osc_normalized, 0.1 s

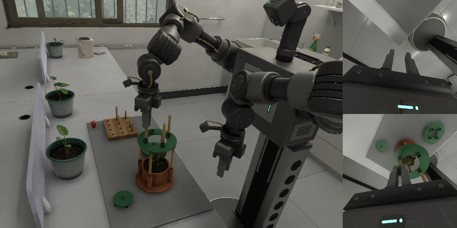R 567 -44 301, 0 0 -100, -64 -77 0, 9. L 390 200 247, 0 0 -100, -87 -50 0, 30. Base. Camera 814 666 773, -38 -78 -49, -92 39 8

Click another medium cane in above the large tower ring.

[-0.002, -0.005, -0.002, 0.000, 0.000, 0.000, 0.60, 0.000, 0.000, 0.000, 0.000, 0.000, 0.000, 0.46, 0.000, 0.000, 0.000]
